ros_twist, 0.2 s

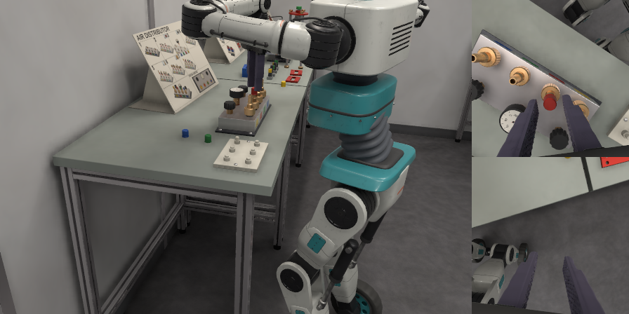R 300 -400 1028, 0 0 -100, -5 -100 0, 40. L 368 24 991, 0 0 -100, -89 46 0, 38. Base. Camera -396 1185 1390, 53 -73 -43, -81 -59 2

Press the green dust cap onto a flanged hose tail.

right_twist: {linear: {x: 0.000, y: 0.000, z: 0.000}, angular: {x: 0.00, y: 0.00, z: 0.00}}
right_gripper: {position: 0.040}
left_twist: {linear: {x: 0.008, y: 0.109, z: 0.112}, angular: {x: 0.00, y: 0.00, z: 0.00}}
left_gripper: {position: 0.038}
cmd_vel: {linear: {x: 0.000, y: 0.000}, angular: {z: 0.00}}
